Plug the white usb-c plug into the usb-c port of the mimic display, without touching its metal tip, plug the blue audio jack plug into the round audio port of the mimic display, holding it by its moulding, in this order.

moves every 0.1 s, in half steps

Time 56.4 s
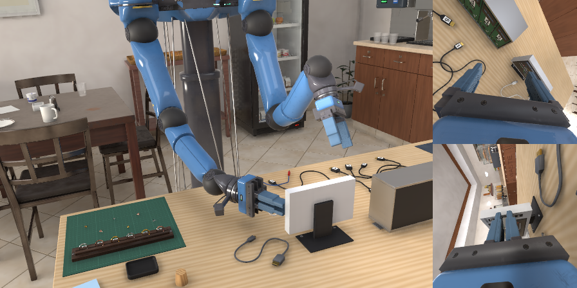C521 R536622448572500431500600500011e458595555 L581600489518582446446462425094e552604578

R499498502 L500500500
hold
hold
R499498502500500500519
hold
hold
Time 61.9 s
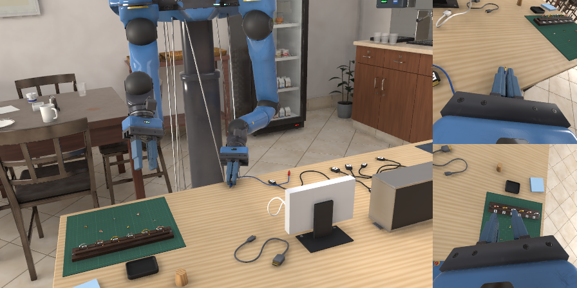C521 R450600468508581442423469445030e437604562 L504641524484550415402500519007e550612645

hold
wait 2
L500486500
L502470494498498499500
L504454468490496491500
L507448439484492478500
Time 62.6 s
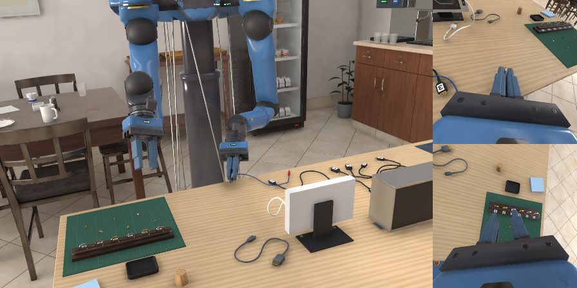C521 R450600469508581442423469445030e437604562 L505633519488546412402506516007e549613643

L512458413485486468500
L516474396487482462500
R500500500 L519484391490478459500
L523490392496476456500
L527494393500474456500
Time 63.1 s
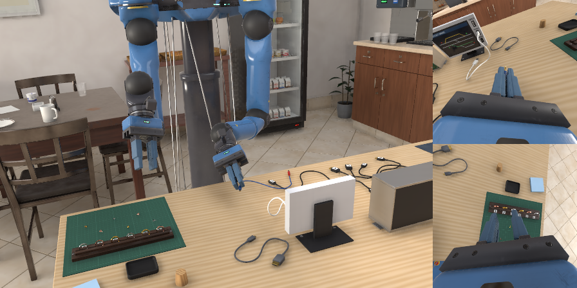C521 R450600469508581442423469445030e437604562 L510628490522537410410544496007e536616617

L531498394502474454500
L536500398508472450500
L541500402513472449500
L546502412516476453500
L550504424517478455500
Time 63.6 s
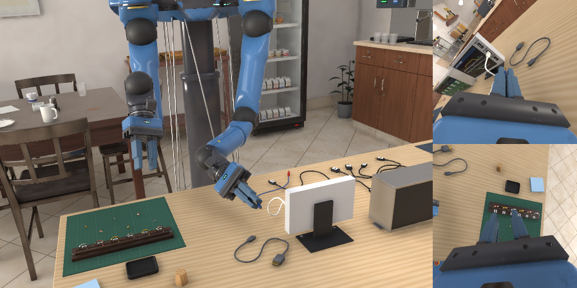C521 R450600468508581442423469445030e437604562 L521628463558525423443580483007e521606584

L552502444517480461500
L551500460516484470500
L546502477512490483500
L535502490506494494500
L522502499503496499500
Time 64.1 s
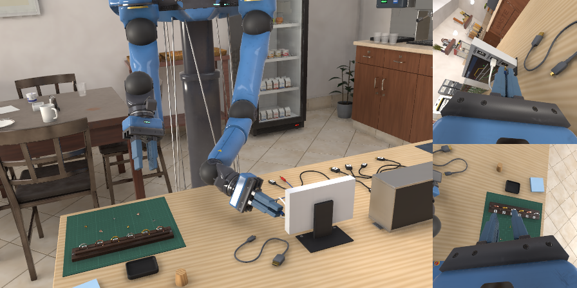C521 R450600469508581442423469445030e437604562 L533628455571520432462591487007e518596567

L510498501
L506500502
L502500501
hold
hold
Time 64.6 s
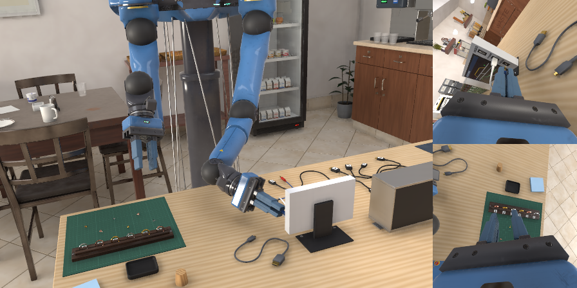C521 R450600469508581442423469445030e437604562 L534628455571520433461591487007e519596567

hold
hold
hold
hold
hold
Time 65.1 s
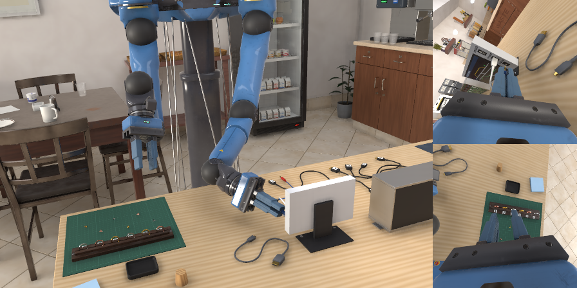C521 R450600469508581442423469445030e437604562 L534628455571520433461591487007e519596567

hold
hold
L500500500498498499500
L501500498498496499500
L502500494500496500500
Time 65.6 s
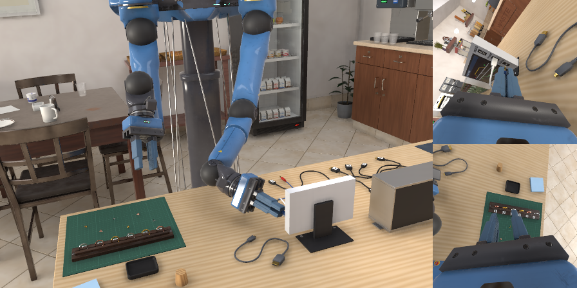C521 R450600469508581442423469445030e437604562 L534628454572520434462591485007e518595566

L502500494498496499500
L501500496498496499500
L501500496
L501500496
L501500496
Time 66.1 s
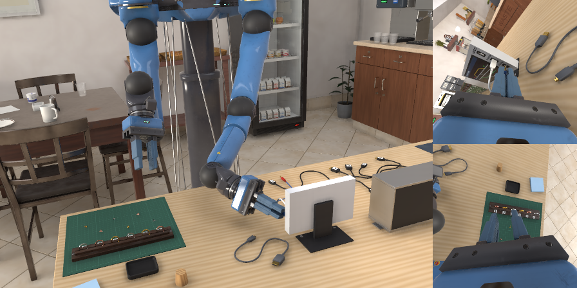C521 R450600469508581442423469445030e437604562 L535628453574519435462591484007e517591562

L502498494
L503498492
L504500493
L505500491
L506500489
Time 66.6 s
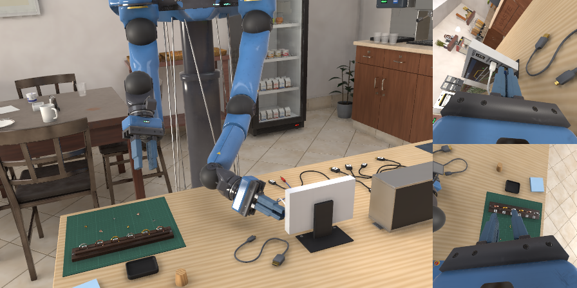C521 R450600469508581442423469445030e437604562 L535628452574519435463591484007e517589560

L506500487500500500500
L506500489
L506498487
L507498485
L508500484
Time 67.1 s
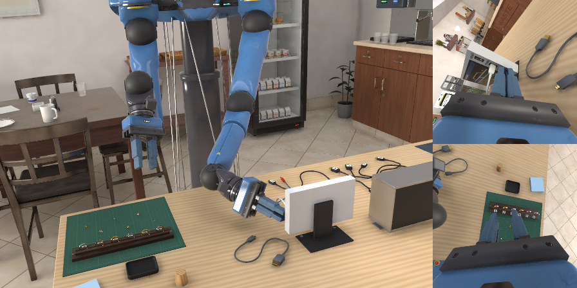C521 R450600469508581442423469445030e437604562 L536628450574519436463591484007e516585557

L508500484
L501502498500500500500
L501500498
L503500499500502500500
hold
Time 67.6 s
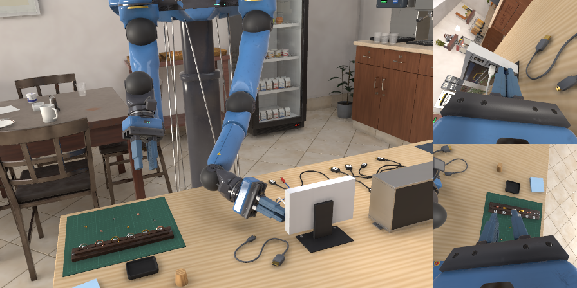C521 R450600468508581442423469445030e437604562 L536628450575519436463591484007e516585557

hold
L501500496
hold
L500498500
L499498502
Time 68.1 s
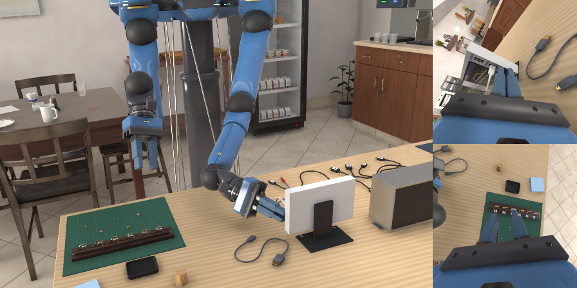C521 R450600469508581442423469445030e437604562 L536628450574519436463591484007e516586557

L499498504
hold
hold
hold
L499500504498500499510
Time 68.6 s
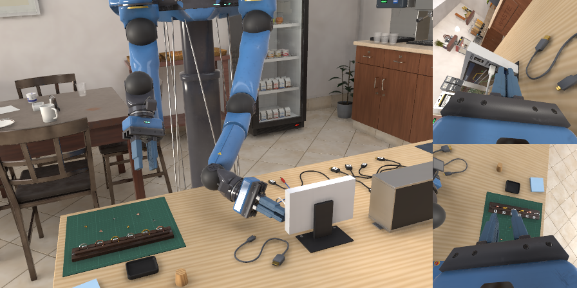C521 R450600468508581442423469445030e437604562 L536628450574519435462591484007e516587558

L499500504498500499509
hold
hold
L500498500
hold
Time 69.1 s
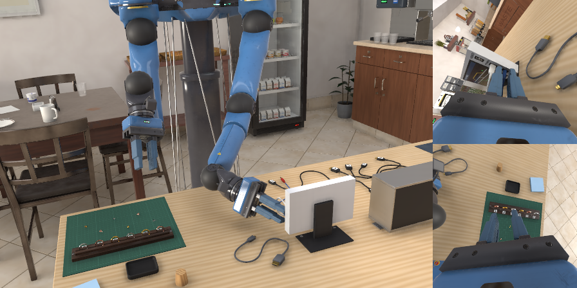C521 R450600469508581442423469445030e437604562 L535628450574519435463591484016e516587558

hold
hold
hold
L492496506
L480490508
L464482513
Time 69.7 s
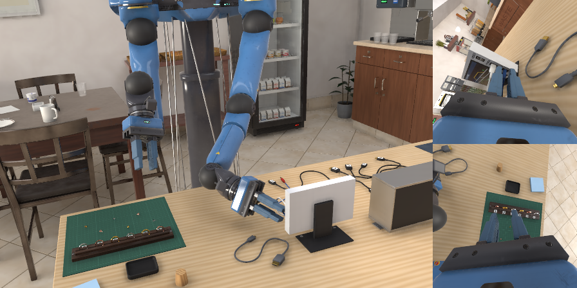C521 R450600469508581442423469445030e437604562 L534628451574519435463591484016e516588559

L449474519
L441466525
L439458524
L444454522
L454458518
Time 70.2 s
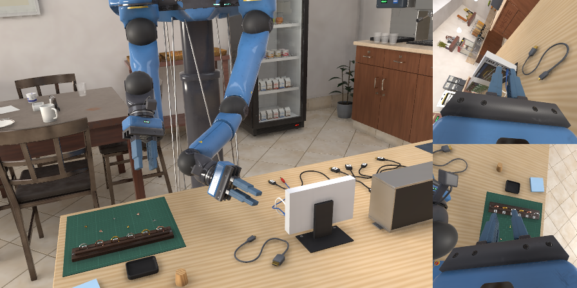C521 R450600469508581442423469445030e437604562 L518618457574519435462591484016e510591565

L468468513
L483478507
L493490502
hold
L500498500
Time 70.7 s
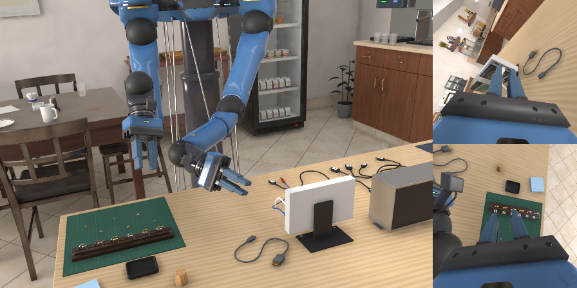C521 R450600469508581442423469445030e437604562 L513613459574519435463591484016e508591566

hold
hold
hold
hold
hold
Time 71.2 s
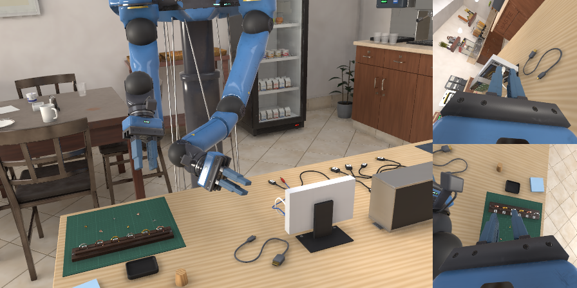C521 R450600469508581442423469445030e437604562 L513613459574519435463591484016e508591566

hold
hold
hold
hold
hold
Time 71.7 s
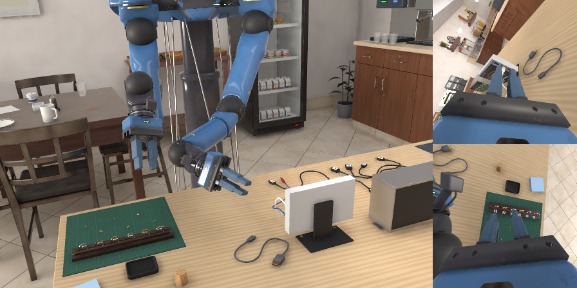C521 R450600469508581442423469445030e437604562 L513613459574519435463591484016e508591566

done
